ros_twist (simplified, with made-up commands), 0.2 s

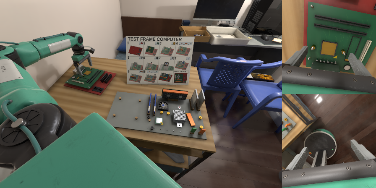R 442 -235 284, 0 0 -100, 0 -100 0, 110. L 415 811 64, -1 1 -100, -93 -36 0, 106. Base. Head 40 47. Camera 115 53 577, 52 44 -73, 64 -77 0

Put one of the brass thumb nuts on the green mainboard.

right_twist: {linear: {x: 0.000, y: 0.000, z: 0.000}, angular: {x: 0.00, y: 0.00, z: 0.00}}
right_gripper: {position: 0.110}
left_twist: {linear: {x: 0.009, y: -0.057, z: 0.031}, angular: {x: -0.01, y: 0.01, z: 0.15}}
left_gripper: {position: 0.066}
cmd_vel: {linear: {x: 0.000, y: 0.000}, angular: {z: 0.00}}
head: {pan: 0.00, tilt: 0.00}
